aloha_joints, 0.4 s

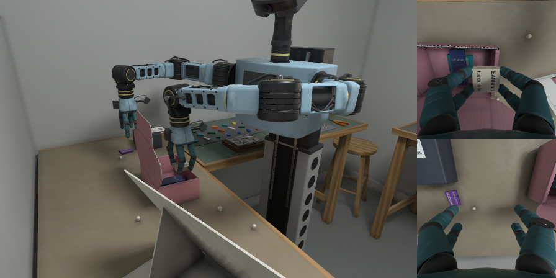R joints 96 90 -94 108 90 -92 -57, 398 -447 150, 0 0 -100, 26 97 0, 93, tips 19 -55 131, 19 54 131, -19 55 131, -19 -54 131. L joints 96 -2 -98 84 97 -84 -19, 398 -96 127, -1 2 -100, 23 97 1, 40, tips 18 27 130, 19 -29 130, -19 -29 130, -19 28 130. Torso joints 671. Base. Camera 855 528 521, -63 -69 -37, -74 67 1
[1.672, -0.027, -1.703, 1.467, 1.692, -1.463, -0.326, 0.36, 0.018, 0.027, 0.130, 0.019, -0.029, 0.130, -0.019, -0.029, 0.130, -0.019, 0.028, 0.130, 1.682, 1.578, -1.641, 1.889, 1.576, -1.604, -0.996, 0.83, 0.019, -0.055, 0.131, 0.019, 0.054, 0.131, -0.019, 0.055, 0.131, -0.019, -0.054, 0.131, 0.671, 0.000, 0.000, 0.000]

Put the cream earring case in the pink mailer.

[1.633, -0.351, -1.697, 1.068, 1.693, -1.469, -0.420, 0.23, 0.018, 0.002, 0.120, 0.019, 0.012, 0.112, -0.019, 0.011, 0.113, -0.019, -0.011, 0.112, 1.682, 1.576, -1.641, 1.892, 1.577, -1.605, -0.991, 0.83, 0.019, -0.055, 0.131, 0.019, 0.054, 0.131, -0.019, 0.055, 0.131, -0.019, -0.055, 0.131, 0.671, 0.000, 0.000, 0.000]
